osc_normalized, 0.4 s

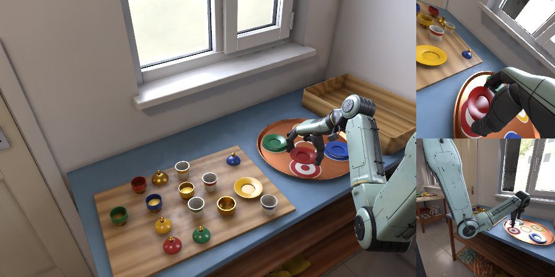R 508 -203 834, 0 1 -100, 98 18 0, 90, tips 19 3 149, 31 112 150, 8 112 150, -13 52 67. Base. Camera -27 502 1543, 69 -41 -60, -54 -84 -4

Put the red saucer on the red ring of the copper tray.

[-0.023, -0.063, -0.149, 0.000, 0.000, 0.000, -0.30, 0.000, 0.000, 0.000, 0.000, 0.000, 0.000, 0.000, 0.000, 0.000, 0.000, 0.000, 0.000, 0.000, 0.000, 0.000]
